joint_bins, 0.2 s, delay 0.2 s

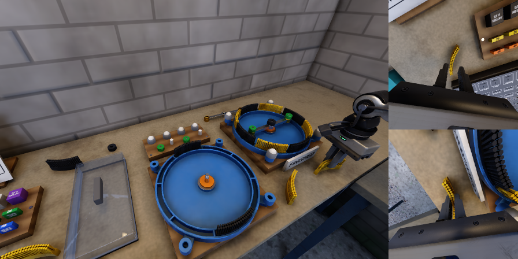R joints 106 85 -120 91 -89 75 -87, 375 -509 37, 0 0 -100, 100 5 0, 8. L joints 108 87 -111 51 -87 88 -58, 300 708 100, 0 0 -100, -35 -94 0, 24. Torso joints 411. Base. Camera 124 -17 446, 76 -16 -63, -20 -98 0

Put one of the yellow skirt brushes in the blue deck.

136 131 137 132 127 145 130 1 113 126 121 123 142 112 124 56 128 128 128 128
